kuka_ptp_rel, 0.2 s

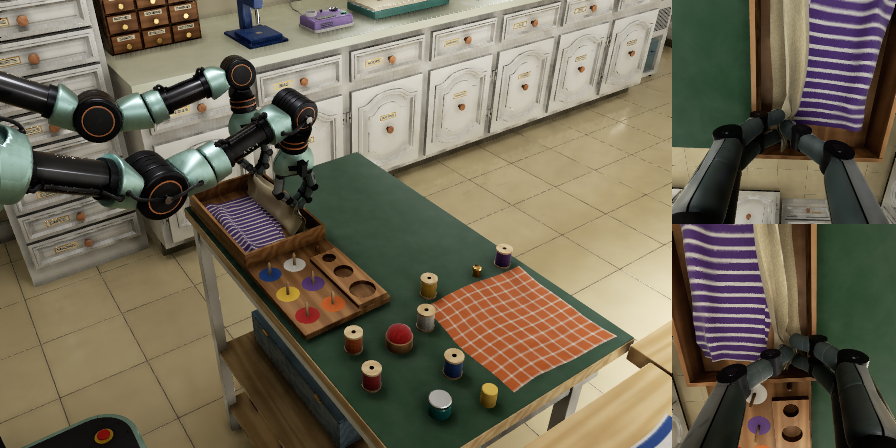R joints 52 -11 51 2 -102 10, 652 -94 94, 0 16 -99, 100 -1 0, 0, tips 0 1 142, 12 14 145, -12 14 145. L joints 52 -12 50 2 -101 9, 652 89 94, 0 -16 -99, -100 1 0, 0, tips 0 4 145, 12 -7 147, -12 -9 145. Torso joints 724. Base. Camera 105 -1142 827, 44 70 -56, 84 -54 -2

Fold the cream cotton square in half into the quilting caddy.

R: PTP_REL {A1 -2.27, A2 -0.28, A3 2.93, A4 -0.53, A5 -0.71, A6 -0.18}
L: PTP_REL {A1 -2.30, A2 -0.25, A3 3.03, A4 -0.54, A5 -0.79, A6 -0.20}
